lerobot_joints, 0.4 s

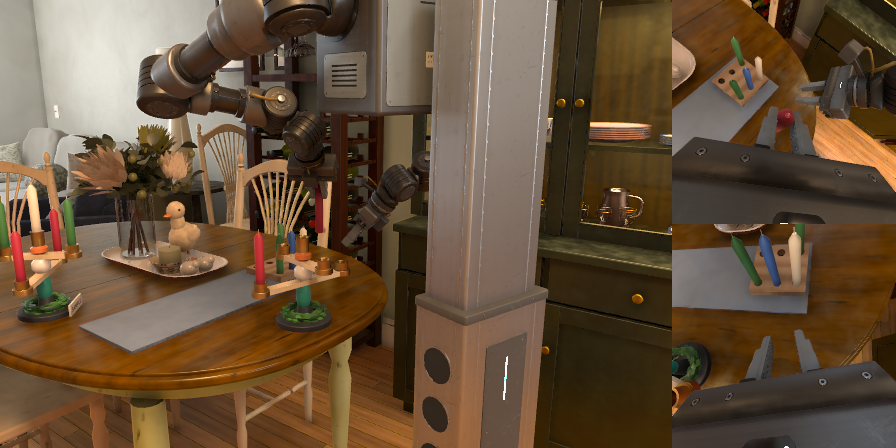R joints 36 40 -91 107 0 -46 -116, 449 -132 126, 54 35 -77, 55 -84 0, 30. L joints 69 19 -108 124 -38 -61 -62, 411 -11 271, 47 -48 -74, -71 -70 0, 18. Torso joints 906. Base. Camera -740 749 525, 79 -56 -23, -58 -82 0
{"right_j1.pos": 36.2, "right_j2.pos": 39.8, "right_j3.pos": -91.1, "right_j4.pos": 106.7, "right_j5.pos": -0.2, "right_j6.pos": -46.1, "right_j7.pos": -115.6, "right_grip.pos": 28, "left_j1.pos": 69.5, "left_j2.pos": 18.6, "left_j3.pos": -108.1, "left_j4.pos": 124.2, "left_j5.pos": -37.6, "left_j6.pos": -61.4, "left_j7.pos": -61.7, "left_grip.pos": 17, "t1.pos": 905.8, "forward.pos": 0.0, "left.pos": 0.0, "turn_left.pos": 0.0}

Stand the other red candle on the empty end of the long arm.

{"right_j1.pos": 36.2, "right_j2.pos": 39.8, "right_j3.pos": -91.1, "right_j4.pos": 106.7, "right_j5.pos": -0.1, "right_j6.pos": -46.2, "right_j7.pos": -115.7, "right_grip.pos": 28, "left_j1.pos": 53.1, "left_j2.pos": 23.9, "left_j3.pos": -110.3, "left_j4.pos": 129.5, "left_j5.pos": -8.0, "left_j6.pos": -68.6, "left_j7.pos": -102.6, "left_grip.pos": 8, "t1.pos": 905.6, "forward.pos": 0.0, "left.pos": 0.0, "turn_left.pos": 0.0}
